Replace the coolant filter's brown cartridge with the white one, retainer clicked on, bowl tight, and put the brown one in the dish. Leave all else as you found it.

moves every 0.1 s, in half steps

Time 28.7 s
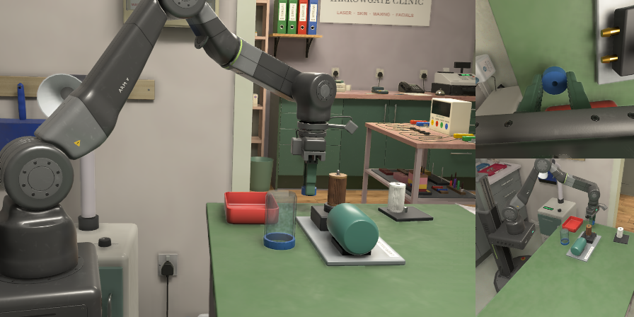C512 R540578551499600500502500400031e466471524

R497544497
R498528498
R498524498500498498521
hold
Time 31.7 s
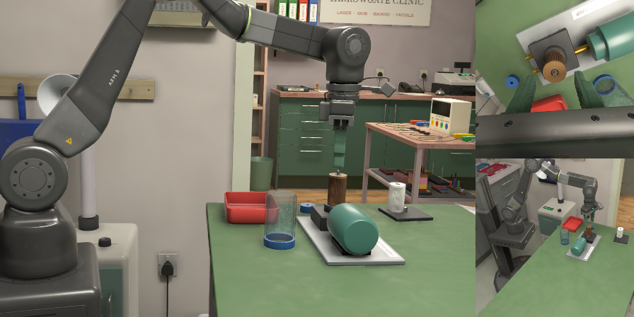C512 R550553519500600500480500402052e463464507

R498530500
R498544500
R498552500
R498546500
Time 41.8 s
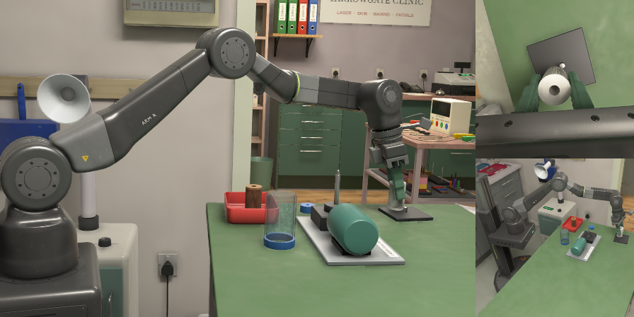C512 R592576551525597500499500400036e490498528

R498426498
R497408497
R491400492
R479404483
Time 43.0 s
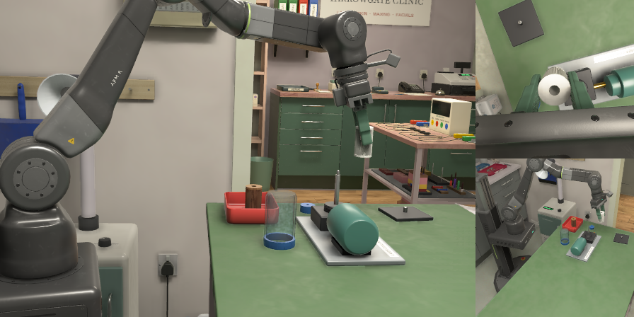C512 R564542528526597498493500400036e461463510

R427500441500506500500
R442508455
R465516474
R484518488
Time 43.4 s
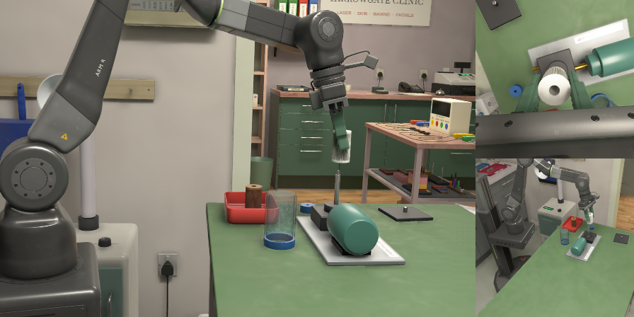C512 R552544519526596498490500401036e451457505

R495510497
hold
hold
hold
R498508500
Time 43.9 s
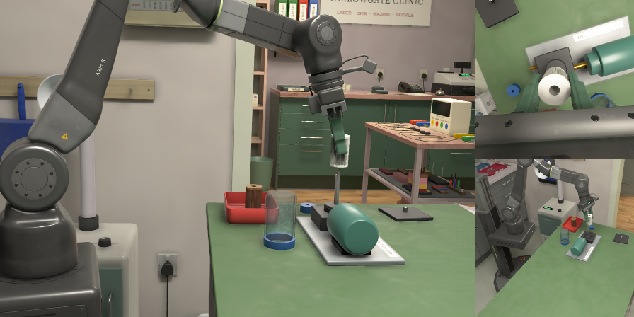C512 R552546518526597497490500401036e451457505

R500518498
R500524498
R498526500
R496534499
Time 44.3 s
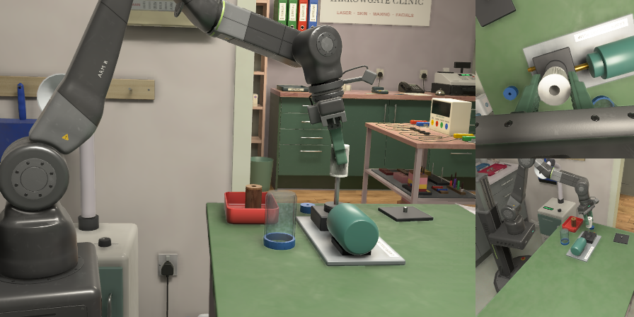C512 R552551518526597497490500400036e453458505

R498540500
R500556500
R500564500
R500560500
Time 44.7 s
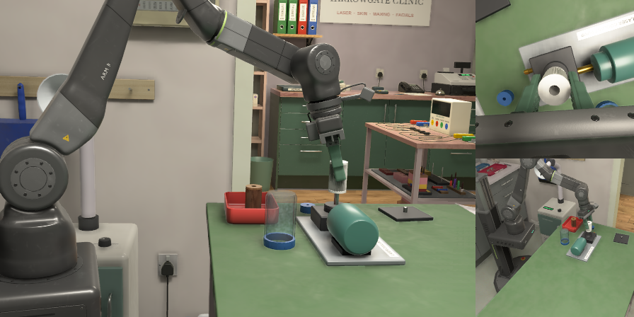C512 R552561518526596497490500401036e456459507

R500552498
R498542498
R498538500
R498526500
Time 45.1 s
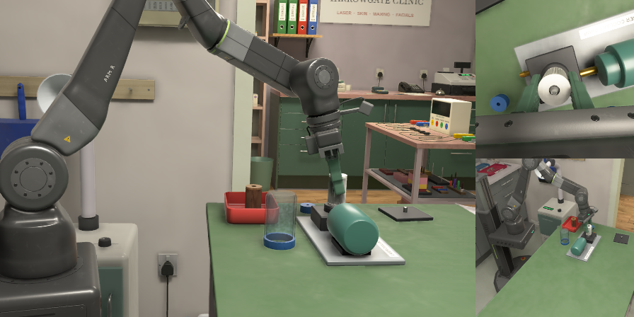C512 R552566518527596497490500400036e459461508

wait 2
R498510500
R498500500500500502517
R498498500
hold
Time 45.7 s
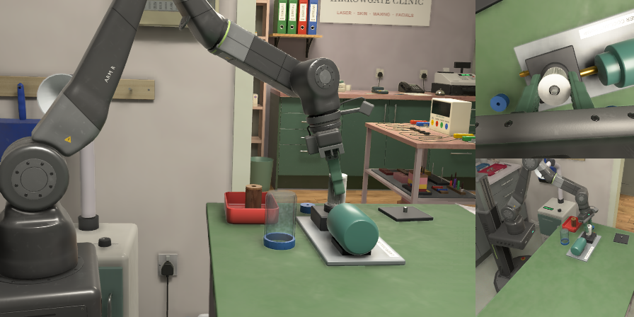C512 R552566518526597497490500400040e459461508

hold
R498494500
R498478500
R498460502
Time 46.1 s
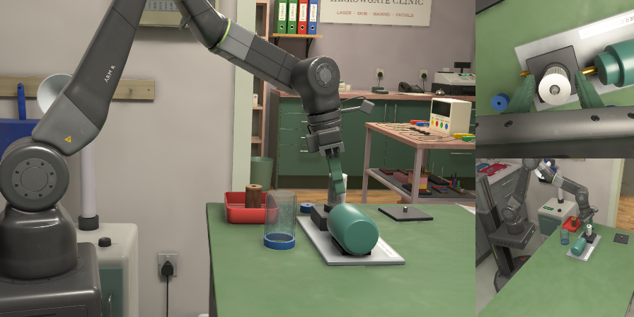C512 R552564519526597497490500400053e458461507

R493438513500500502500
R487426532501498504500
R476444564501494515500
R467476589501490525500
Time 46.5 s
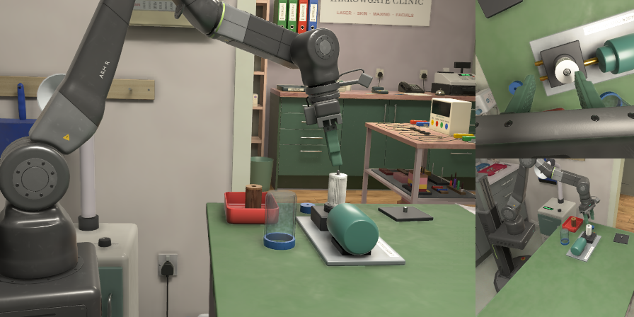C512 R549551526521598498492500400053e453458508

R464506603502486529500
R462524600502486529500
R466552581502490521500
R476578556501496513500
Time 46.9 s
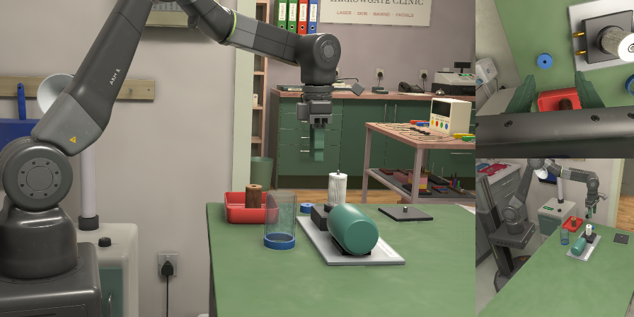C512 R542557546502600500501500400053e459464518

R487592530
R496592511
R498574502
R498548498
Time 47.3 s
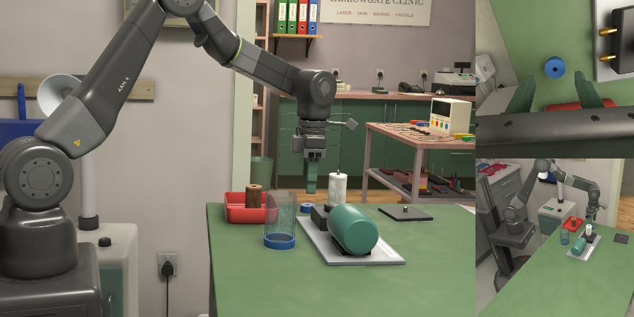C512 R540576551500600500501500400053e465470523

R498522498
hold
hold
hold
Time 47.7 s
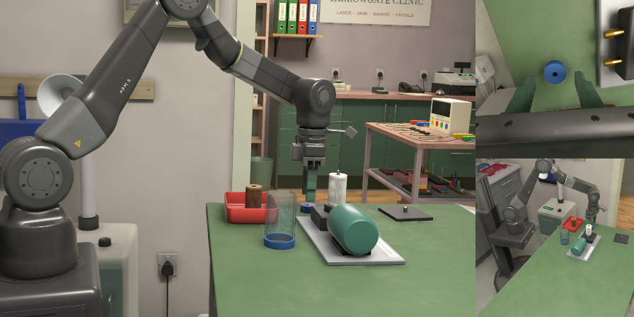C512 R540579550500600500501500400053e466471524

R498514498500498500500
R498528498
R498534498
R498528500
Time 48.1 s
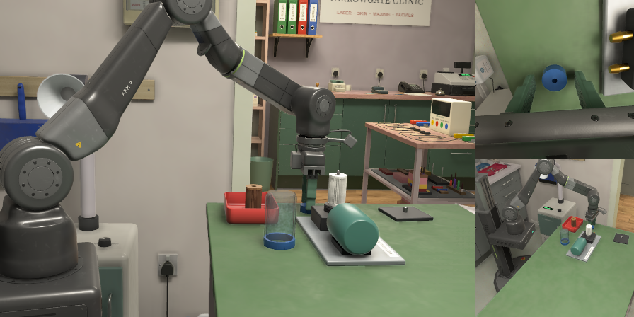C512 R540584550500600500502500400053e468473525

R498516500
hold
hold
R498500498500500498460
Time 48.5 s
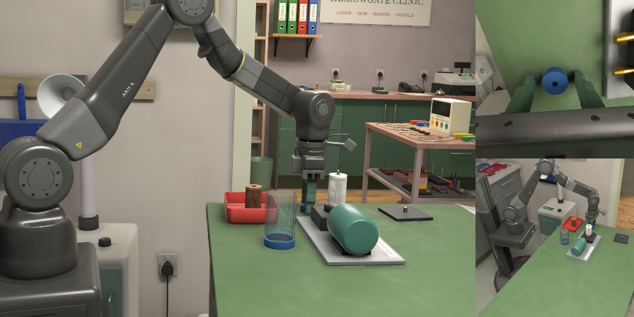C512 R540586550500600500502500400053e469474526

R498500498500500500460
R498498500500500500460
hold
R498498500500500500460
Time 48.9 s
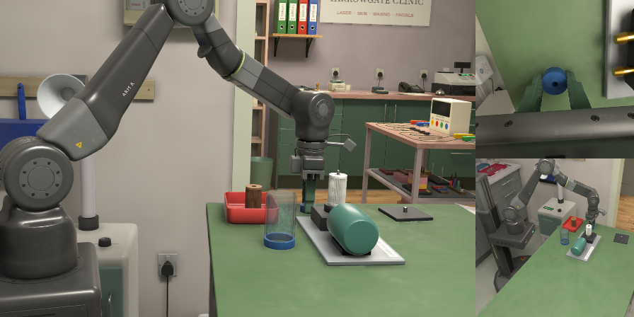C512 R540586550500600500502500400031e469474526

hold
R498496498
R498480498
R498458498
R498430500
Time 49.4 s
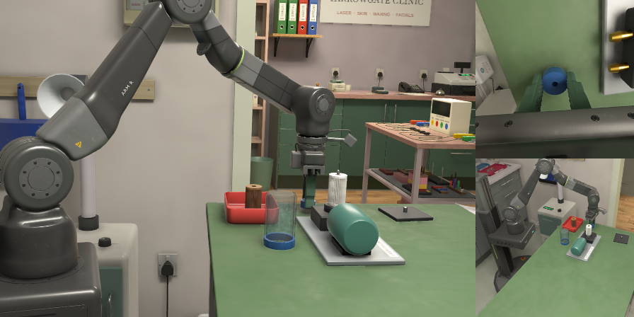C512 R540582550500600500502500400031e467472525

R498408498
R501394496
R503394486500502500500
R510404463500506500500
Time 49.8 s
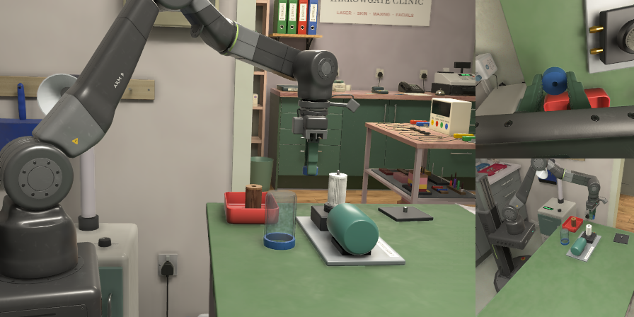C512 R541561549500600500502500400031e460466520

R518420436500512500500
R527450414500518500500
R531478400500522500500
R531494400500522500500
